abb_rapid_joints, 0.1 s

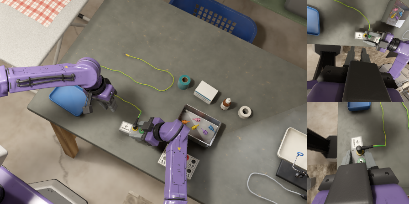R joints 89 59 91 91 103 92 78, 517 -194 873, -13 67 -73, 98 19 0, 39. L joints 152 -7 37 78 24 -70 63, 496 -90 1014, 7 -36 -93, 16 -92 36, 22. Torso joints 609. Camera 107 -397 2257, 36 14 -92, 55 -83 9
T_ROB_R: MoveAbsJ [89.4,59.4,91.0,90.6,103.4,91.9,77.9], vmax, fine, tool0;
T_ROB_R: g_MoveTo 39.4;
T_ROB_L: MoveAbsJ [152.3,-7.4,37.4,78.4,23.6,-70.2,62.7], vmax, fine, tool0;
T_ROB_L: g_MoveTo 21.8;
Set_torso [608.9];

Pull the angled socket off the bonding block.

T_ROB_R: MoveAbsJ [97.6,55.9,89.8,93.8,95.8,96.3,86.7], vmax, fine, tool0;
T_ROB_R: g_MoveTo 0.5;
T_ROB_L: MoveAbsJ [150.3,-9.9,37.8,76.7,23.6,-67.2,62.9], vmax, fine, tool0;
